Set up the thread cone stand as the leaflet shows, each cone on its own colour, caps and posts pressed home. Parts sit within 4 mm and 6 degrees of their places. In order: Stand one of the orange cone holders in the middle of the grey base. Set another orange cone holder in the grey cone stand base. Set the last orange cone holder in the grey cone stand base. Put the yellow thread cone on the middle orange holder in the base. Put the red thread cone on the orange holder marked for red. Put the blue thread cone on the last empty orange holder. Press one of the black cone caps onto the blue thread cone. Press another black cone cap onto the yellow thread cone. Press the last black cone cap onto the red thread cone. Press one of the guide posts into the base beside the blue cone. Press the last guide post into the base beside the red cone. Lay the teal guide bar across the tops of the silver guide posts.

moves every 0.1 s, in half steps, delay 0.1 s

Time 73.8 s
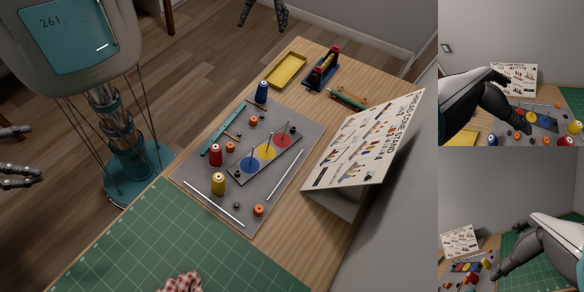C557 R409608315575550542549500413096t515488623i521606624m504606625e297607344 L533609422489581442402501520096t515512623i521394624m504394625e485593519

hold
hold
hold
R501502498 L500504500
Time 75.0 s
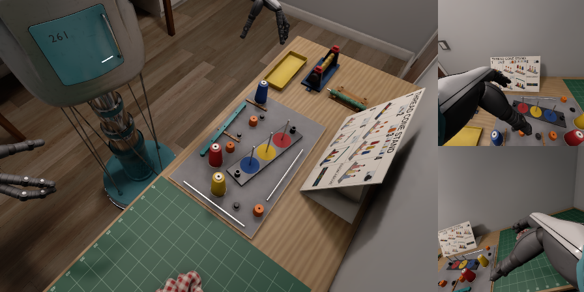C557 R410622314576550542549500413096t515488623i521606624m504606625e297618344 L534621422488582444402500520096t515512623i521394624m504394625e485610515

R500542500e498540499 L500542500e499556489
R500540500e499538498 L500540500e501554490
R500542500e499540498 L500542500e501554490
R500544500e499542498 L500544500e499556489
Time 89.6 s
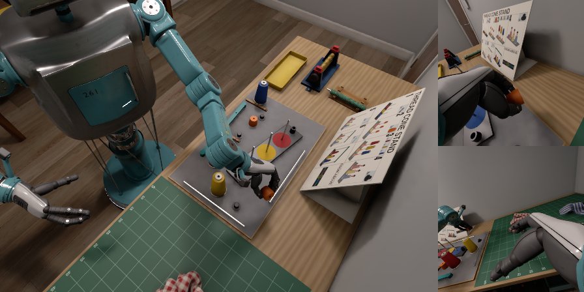C557 R409663315576550542549500413096t515488623i521606624m504606625e295659341 L539685329521589459416495447026t515473624i521431625m504432624e489657404

L553402520501512498500
L541416545501512498500
L527436572499514498500
L505468597501514498500t504475492i499519495
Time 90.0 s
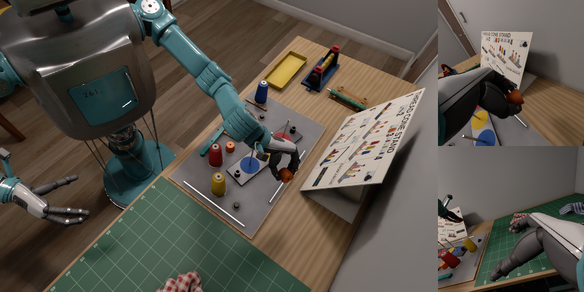C557 R409663314576550542549500413096t515488623i521606624m504606625e295659341 L548666335518589458411497455026t515473624i521431625m504432624e497649408

L487494609500512500500t504472490i499521493m500507498e541548604
L476512612500510500500t505469488i499523492m500508498e532550611
L473516613500510500500t505467487i499524492
L473518613502510501500
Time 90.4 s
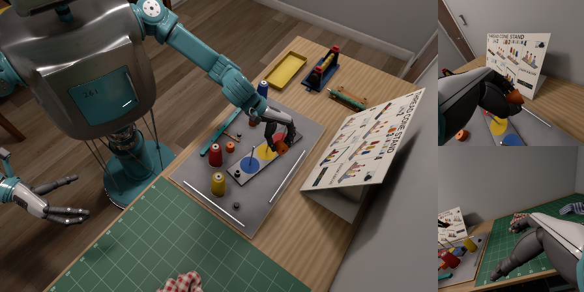C557 R409663315576550542549500413096t515488623i521606624m504606625e295658341 L546664358516588455407498463026t515473624i521431625m504433624e506658429

L475520614502512501500
L477534608502512501500
L481550601500512500500e489518632
L485572585500510500500t504469487i499523492e478514631
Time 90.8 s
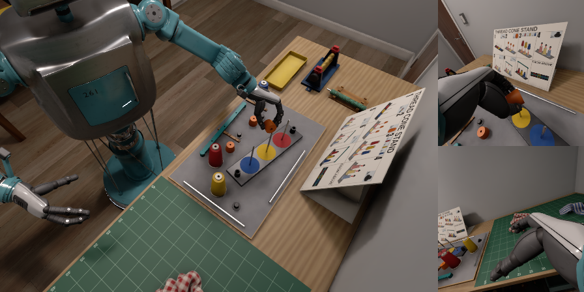C557 R409663315576550542549500413096t515488623i521606624m504606625e295659341 L541670380512588455404498471026t515473624i521431625m504433624e508666453

L490590570500510500500
L495602559502512501500t504470488
L497600553502512499500
L497590545502508499500
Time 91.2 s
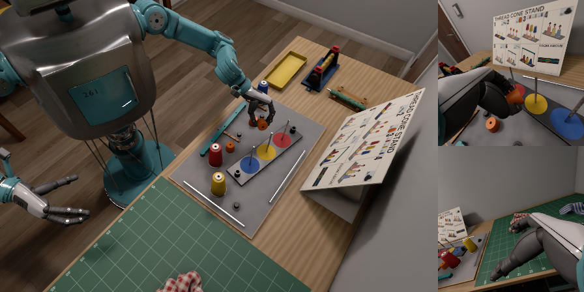C557 R409663315576550542549500413096t515488623i521606624m504606625e295658341 L539688395509588454402499479026t515473624i521431625m504432625e502669479

L498574537500506500500e472496554
L500542521500504500500
L500514508t503477493i499518495m501505499
Lt503480494i499516496m501504499
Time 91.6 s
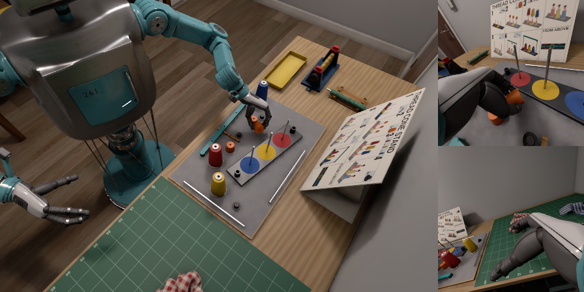C557 R409663315576550542549500413096t515488623i521606624m504606625e295658341 L539700401508588454401500483026t515473624i521431625m504432625e496668490

hold
hold
L500510500
L500520500t503478493i500517495
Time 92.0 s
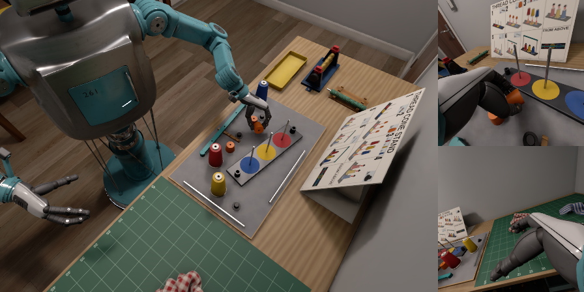C557 R409663315575550542549500413096t515488623i521606624m504606625e295658341 L539701401508588454401500483027t516473624i520431626m504432625e496668490

L500526500
L500524500t503477492i500518494
L500524500
L500522500t502482495i499513496m500504499
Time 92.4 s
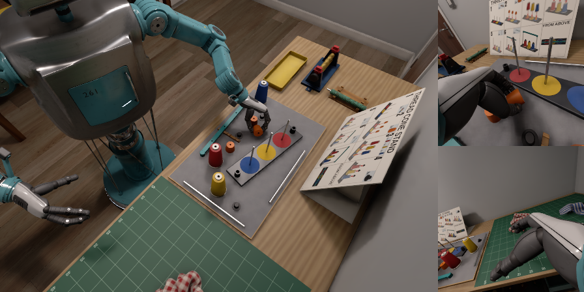C557 R409663315575550542549500413096t515488623i521606624m504606625e295658341 L539706401507589454401500483026t516473624i521431625m505432625e494670490

L500514500t501494499i499504500m500501500
Lt500501500i500499500m500499500
Lt500501500i500499500
Lt500502500i500499500m500498500
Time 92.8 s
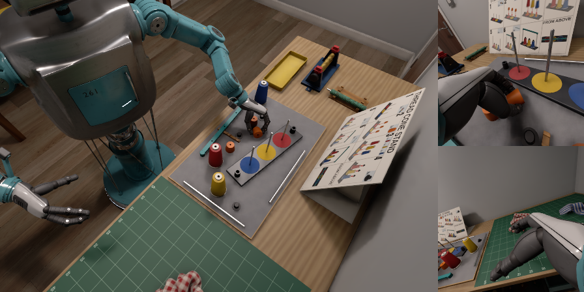C557 R409663315576550542549500413096t515488623i521606624m504606625e295658341 L539708401508588454401500483030t516475624i521429626m505431625e493671490

Lt500502500i500498500m500497500
Lt500502500i500497500m500496500
Li500498500
Li500500499
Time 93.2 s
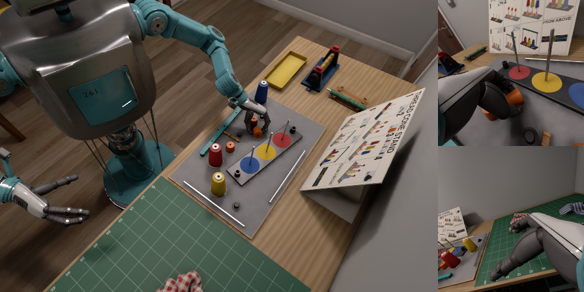C557 R409663315576550542549500413096t515488623i521606624m504606625e295658341 L539708401508589454401500483034t516477624i521427626m505428625e493671490

Li500501500m500498500
hold
hold
L502500501488500497500t500501500i500499500
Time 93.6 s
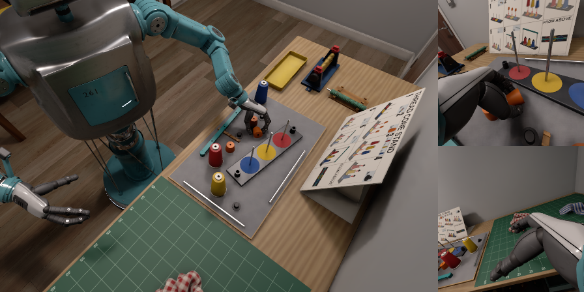C557 R409663315575550542549500413096t515488623i521606624m504606625e295658341 L539708401508589454401500483035t516478624i521427626m505426625e493671490

L501500502476502495500t500503500i500498500
L501502504470504495500
L501502504468504495500t500503500m500499501e465504536
L501502504468502495500
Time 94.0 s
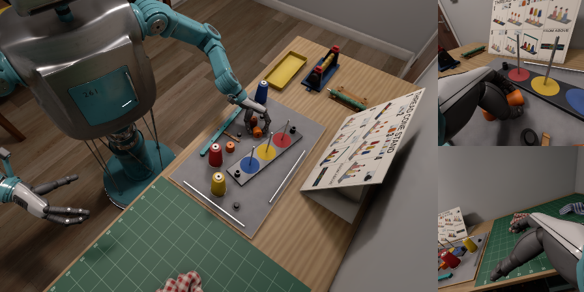C557 R409663315576550542549500413096t515488623i521606624m504606625e295658341 L539708401509580440401500485039t515480624i521426626m505426625e489672495

L501502504474502495500
L499502502484502497500m499499500
hold
L500500500
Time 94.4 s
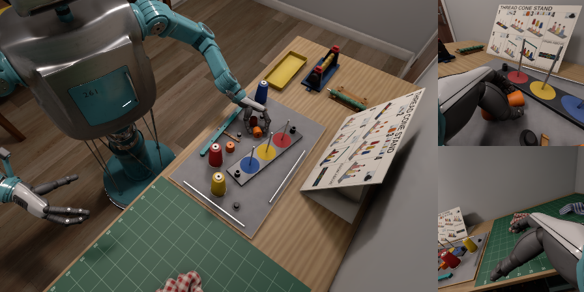C557 R409663315576550542549500413096t515488623i521606624m504606625e295659341 L539708401510569428401500486041t515481624i521425626m504425625e482674500

Lt500497500i500503500m500503500
Lt500492500i500509500m500509500
Lt500497500i500502500m500501500
Lt501486498i500509498m500504499
Lt502477493i499515495m500506497
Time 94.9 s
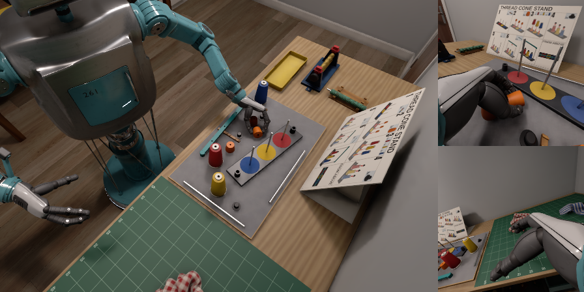C557 R409663315575550542549500413096t515488623i521606624m504606625e295659341 L539708401510569428401500486031t515477624i521430626m504430625e482674500

Lt501480494i499514496m500507498
Lt501486496i499511497m500503499
Lt501483495i500514496m501504499
Lt502479494i500516496m501505499
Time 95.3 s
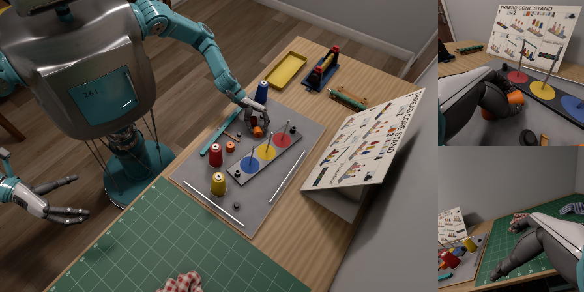C557 R409663315576550542549500413096t515488623i521606624m504606625e295659341 L539708401510569428401500486027t515473624i521431625m504432624e482674500

hold
Lt502477493i499517495m500507498
hold
L500488500502500499500
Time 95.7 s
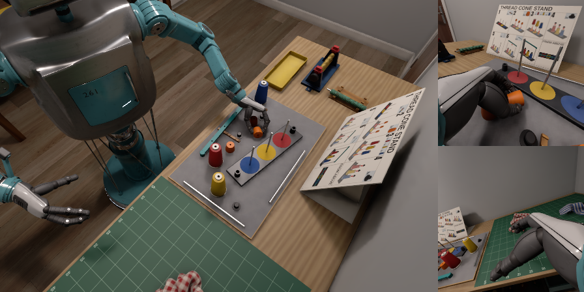C557 R409663315576550542549500413096t515488623i521606624m504606625e295659341 L539708401510569428401500486026t515473624i522432625m505432625e482674500

L501464498504502495500
L501452496507510490500
L502460494513518483500e535458510
L502468492519522478500
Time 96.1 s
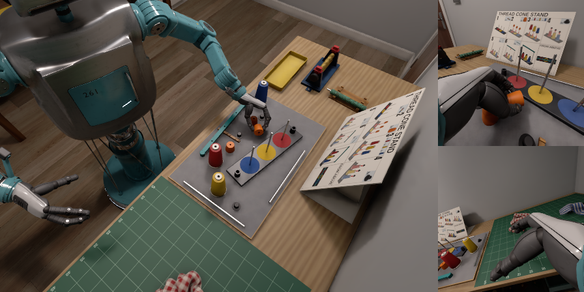C557 R409663315576550542549500413096t515488623i521606624m504606625e295659341 L539702401510571430401504489026t515473624i522432625m504432625e485671501

L500472492519524476500
L500472492519524476500
L500472492519524476500
L500472492519524476500t504477493
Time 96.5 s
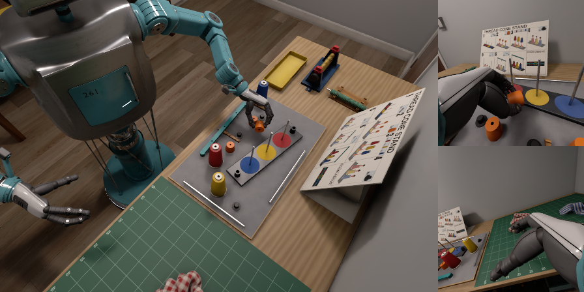C557 R409663315576550542549500413096t515488623i521606624m504606625e295659341 L540696400512578438402520507026t515473624i522432625m504432625e492662502

L500472492519524476500e530448503
L500472492519524476500e529446500
L500470492519524476500e526450497
L500472492519524476500e523450498
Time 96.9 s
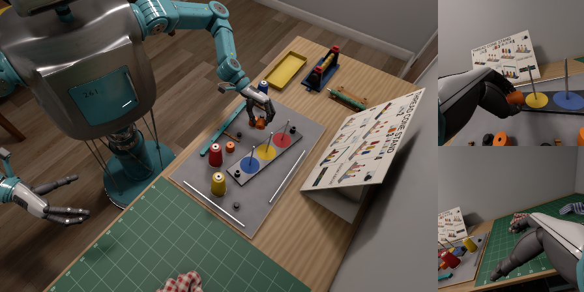C557 R409663315575550542549500413096t515488623i521606624m504606625e295658341 L540690398516584448410534528026t515473624i522432625m504432625e498651502

L500474492519524476500e522452496
L500472492520524475500e518456497
L500472492519524476500e514462496
L500472492519524476500
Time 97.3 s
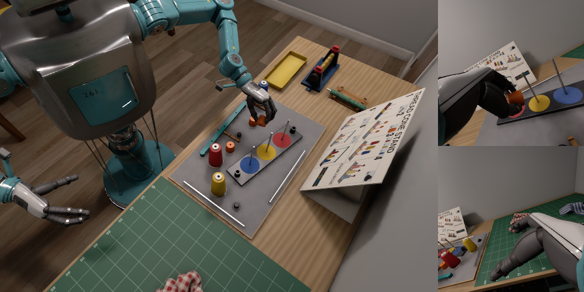C557 R409663315575550542549500413096t515488623i521606624m504606625e295658341 L540684397524587458426545550026t516473624i522432625m504432625e503640502

L500474492519524476500
L500476492519522476500
L501476488519522476500
L502478486519524476500
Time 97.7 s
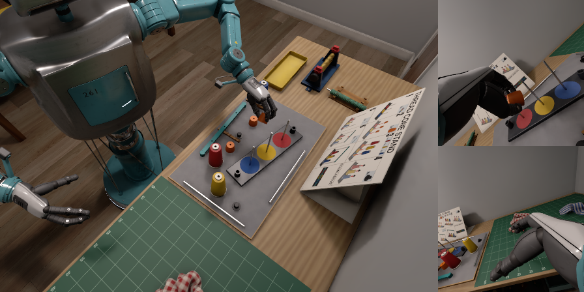C557 R409663315576550542549500413096t515488623i521606624m504606625e295658341 L541679396531588464442547566026t516473624i522432625m504432625e504636501

L503480482519524476500
L504482480517524476500
L504482478520524475500
L502484478520524475500
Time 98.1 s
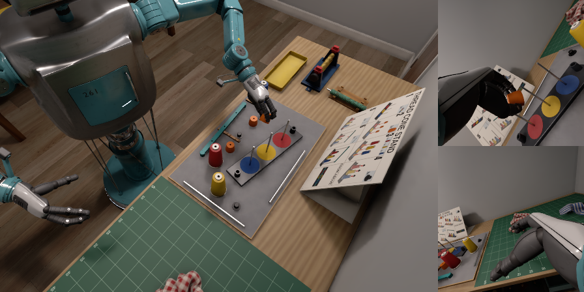C557 R409663315576550542549500413096t515488623i521606624m504606625e295658341 L541675392541586470463546581026t516473624i522432625m504432625e507631498

L502484478519524476500
L504484480519524476500
L504482480519524476500
L502486480519524476500
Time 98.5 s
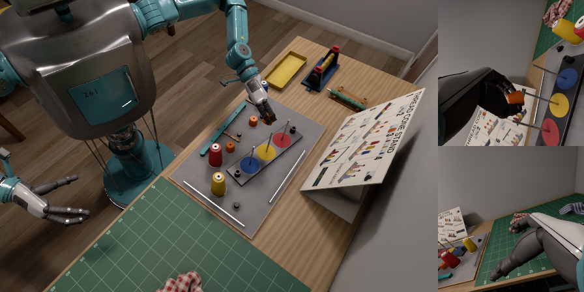C557 R409663315576550542549500413096t515488623i521606624m504606625e295658341 L543671388551582474486538591026t516473624i522432625m504432625e510625494

L504488478519522476500
L504492478519524476500
L504500480519524476500
L503508482519524476500e510478474
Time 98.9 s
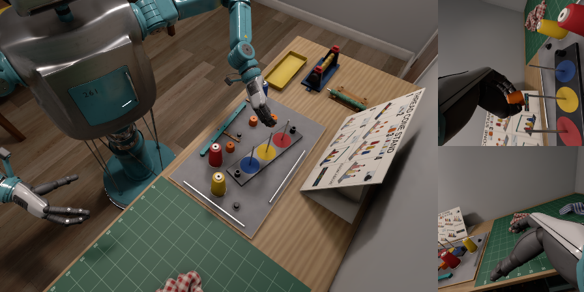C557 R409663315576550542549500413096t515488623i521606624m504606625e295658341 L544668383561576476508525597026t516473624i522432625m504432625e512618488

L503514482519524476500e510478467
L503518484517522478500
L503516484514518479500
L501512490510512486500
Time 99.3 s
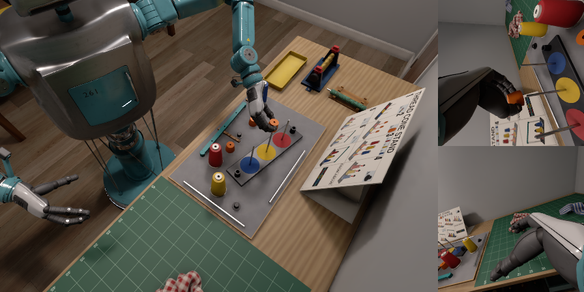C557 R409663315575550542549500413096t515488623i521606624m504606625e295659341 L545670380569568474527509596026t516473624i522432625m504432625e514613482

L499506496506506493500
Lt504477493i498517495
hold
hold
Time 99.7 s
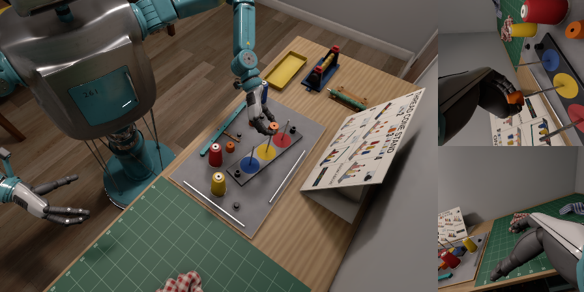C557 R409663315575550542549500413096t515488623i521606624m504606625e295658341 L545672378572564474533502594026t516473624i522432625m504432625e515611479

L502508501498500501500
L502518501495500503500
L501522502
L499518502
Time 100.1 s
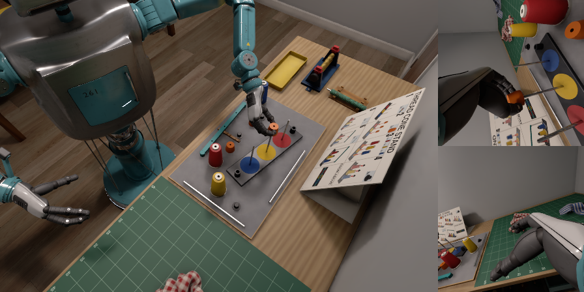C557 R409663315576550542549500413096t515488623i521606624m504606625e295658341 L545674378571565473533504594026t517473624i521431625m504433624e515613480

L500512500
hold
hold
hold
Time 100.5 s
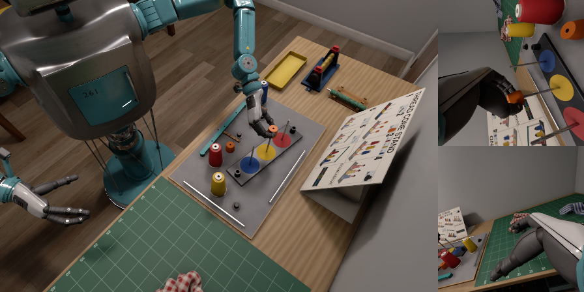C557 R409663315575550542549500413096t515488623i521606624m504606625e295658341 L545676378571565472533504594026t517473624i521431625m504433624e515614479

L500530500t501477493
L500560500
L499580502e509532476
L499584502e510526472
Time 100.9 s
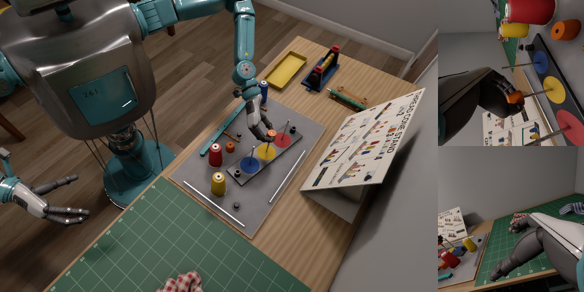C557 R409663315575550542549500413096t515488623i521606624m504606625e295659341 L545687378571565472533504594026t516473624i521431625m504433625e517619477

L500584500t502476492i500518495m500507498e511524462
L502580501t502473490i500521493m500508497e510514453
L500560500t503469488i499523492m500510496e508500452
L500540500t502479493i499516495m500506498e507492456
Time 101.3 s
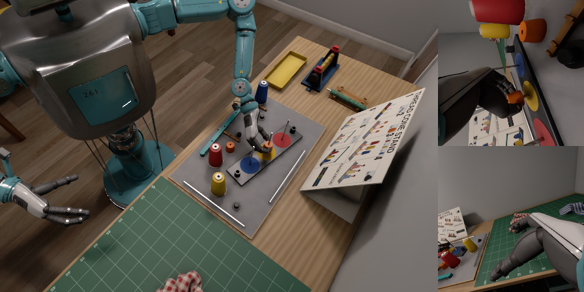C557 R409663315575550542549500413096t515488623i521606624m504606625e295658341 L545701379571565472533504594025t516473624i522432625m504433625e518622470

L500520500t501493499i499505499m500502500e503494474
Lt500501500i500499500m500499500
Lt500501500i500498500m500499500
Lt500501500i500498500m500498500
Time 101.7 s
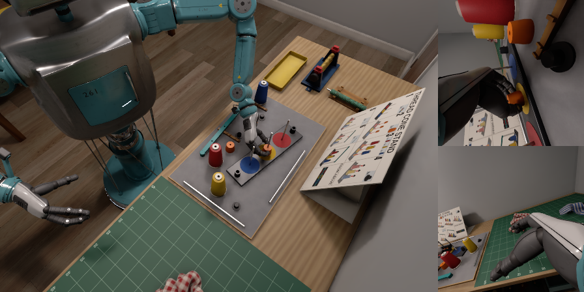C557 R409663315575550542549500413096t515488623i521606624m504606625e295658341 L545705378571565472533504594029t516475624i521430626m503431625e519621464

Lt500502500i500498500m500498500
L500500500t501504500i500496500m500496500
Li500497500m500497500
Lt500503500i500499500
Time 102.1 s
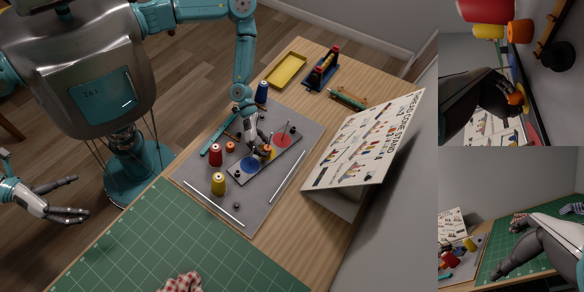C557 R409663315575550542549500413096t515488623i521606624m504606625e295658341 L545705378571565472533504594035t516478624i521426626m503428625e519621464

Li500501500m501500500
Lt499501500m501500500
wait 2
L484488506t500503500i500497500m500497500e499484504
L467472513e497466510
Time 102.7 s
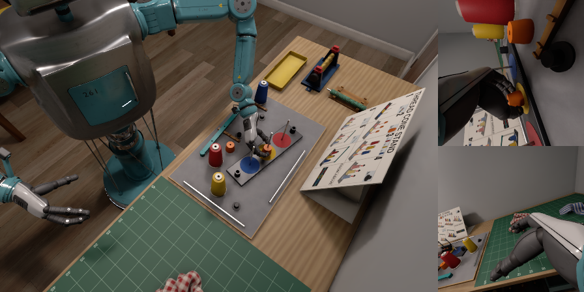C557 R409663315575550542549500413096t515488623i521606624m504606625e295658341 L545705379571565472533504594037t515480624i521427626m504427625e519621464

L453454520499498504500i500498500e493460523
Re500496500 L450450527496492507500t500501500e488464540
L466462530491486516500
L487482530489480524500i500499500m500499500
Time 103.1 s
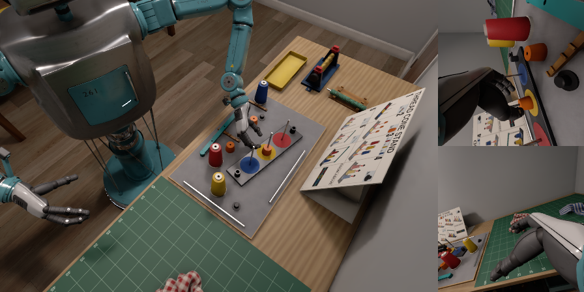C557 R409663315576550542549500413096t515488623i521606624m504606625e295658341 L535695384568568474528509596043t515482624i521424626m504424625e517614472

L502490528488476528500
L506494529488474528500
L506494529488474528500
L506492529486476527500t500501500
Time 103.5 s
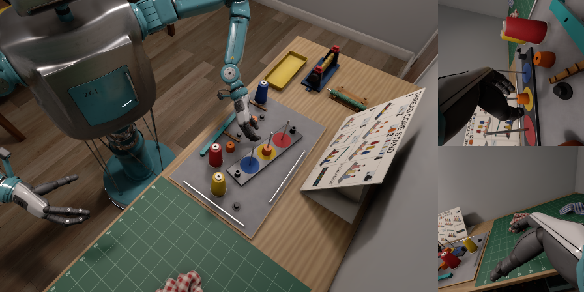C557 R409663315576550542549500413096t515488623i521606624m504606625e295658341 L535694390559577478510520598044t515482624i521423626m504423625e516616480

L508492529486476527500
Re500502500 L508494529486476527500e477530552
Re500502500 L505494526488478526500e481516536
Re500500500 L502496521489480524500e488492519
